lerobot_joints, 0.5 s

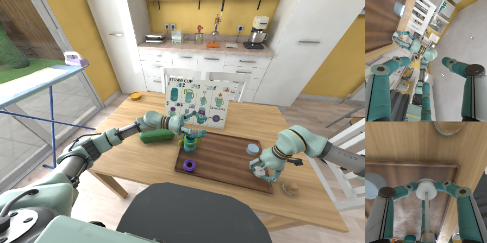R joints 72 58 -86 114 -132 97 56, 432 -285 51, 0 5 -100, -87 49 3, 40, tips 0 -28 146, 25 15 146, -24 13 146. L joints 49 40 -59 99 -49 49 -35, 481 6 223, 0 -100 0, 86 0 51, 74, tips 0 45 146, 39 -22 146, -39 -22 146. Torso joints 319. Base. Camera 107 17 609, 71 15 -69, 21 -98 0
{"right_j1.pos": 71.8, "right_j2.pos": 57.7, "right_j3.pos": -85.7, "right_j4.pos": 113.6, "right_j5.pos": -131.5, "right_j6.pos": 97.5, "right_j7.pos": 55.8, "right_grip.pos": 28, "right_thumb_x.pos": 0.0, "right_thumb_y.pos": -28.2, "right_thumb_z.pos": 146.0, "right_index_x.pos": 25.1, "right_index_y.pos": 14.7, "right_index_z.pos": 146.1, "right_middle_x.pos": -23.8, "right_middle_y.pos": 13.1, "right_middle_z.pos": 145.7, "left_j1.pos": 49.1, "left_j2.pos": 40.3, "left_j3.pos": -59.1, "left_j4.pos": 98.8, "left_j5.pos": -48.6, "left_j6.pos": 48.7, "left_j7.pos": -35.2, "left_grip.pos": 52, "left_thumb_x.pos": 0.0, "left_thumb_y.pos": 44.9, "left_thumb_z.pos": 146.0, "left_index_x.pos": 39.2, "left_index_y.pos": -22.4, "left_index_z.pos": 146.4, "left_middle_x.pos": -38.7, "left_middle_y.pos": -22.4, "left_middle_z.pos": 146.3, "t1.pos": 319.2, "forward.pos": 0.0, "left.pos": 0.0, "turn_left.pos": 0.0}

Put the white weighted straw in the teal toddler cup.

{"right_j1.pos": 61.0, "right_j2.pos": 60.7, "right_j3.pos": -64.2, "right_j4.pos": 106.6, "right_j5.pos": -92.4, "right_j6.pos": 78.3, "right_j7.pos": 43.3, "right_grip.pos": 18, "right_thumb_x.pos": 0.0, "right_thumb_y.pos": -15.4, "right_thumb_z.pos": 141.2, "right_index_x.pos": 9.8, "right_index_y.pos": 5.4, "right_index_z.pos": 139.9, "right_middle_x.pos": -9.4, "right_middle_y.pos": 5.3, "right_middle_z.pos": 139.6, "left_j1.pos": 49.0, "left_j2.pos": 40.2, "left_j3.pos": -59.1, "left_j4.pos": 98.7, "left_j5.pos": -48.6, "left_j6.pos": 48.7, "left_j7.pos": -35.2, "left_grip.pos": 54, "left_thumb_x.pos": 0.0, "left_thumb_y.pos": 45.6, "left_thumb_z.pos": 146.6, "left_index_x.pos": 40.3, "left_index_y.pos": -23.6, "left_index_z.pos": 146.9, "left_middle_x.pos": -39.8, "left_middle_y.pos": -22.8, "left_middle_z.pos": 146.8, "t1.pos": 319.2, "forward.pos": -0.1, "left.pos": -0.1, "turn_left.pos": 0.0}
